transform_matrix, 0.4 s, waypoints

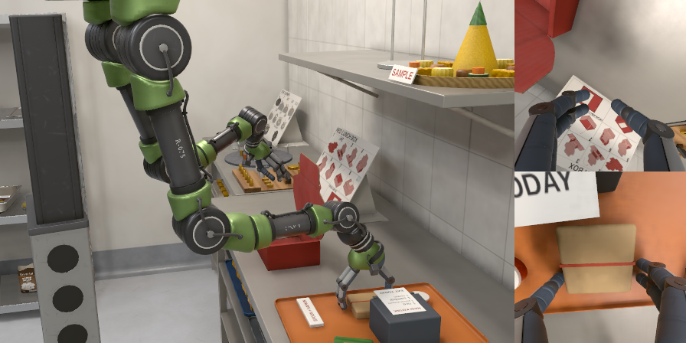R 568 -215 882, 0 0 -100, -97 22 0, 101, tips 0 -59 145, 12 59 147, -12 59 147. L 615 419 1031, 52 -11 -85, -27 92 -29, 30, tips 0 24 145, 12 -23 147, -12 -23 146. Base. Camera -153 -1305 1571, 36 89 -27, 92 -38 -3
right matrix: -0.225 -0.974 0.000 0.568 -0.974 0.225 0.001 -0.215 -0.001 0.000 -1.000 0.882; gripper: 0.101; thumb: 0.000 -0.059 0.145; index: 0.012 0.059 0.147; middle: -0.012 0.059 0.147
left matrix: -0.808 -0.272 0.523 0.615 -0.381 0.918 -0.110 0.419 -0.450 -0.288 -0.845 1.031; gripper: 0.030; thumb: 0.000 0.024 0.145; index: 0.012 -0.023 0.147; middle: -0.012 -0.023 0.146
base: 0.000 0.000 0.000

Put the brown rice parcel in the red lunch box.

right matrix: -0.225 -0.974 0.000 0.568 -0.974 0.225 0.001 -0.216 -0.001 0.000 -1.000 0.882; gripper: 0.088; thumb: 0.000 -0.052 0.145; index: 0.012 0.051 0.147; middle: -0.012 0.051 0.147
left matrix: -0.808 -0.272 0.523 0.615 -0.380 0.918 -0.110 0.419 -0.450 -0.288 -0.845 1.031; index: 0.012 -0.022 0.146
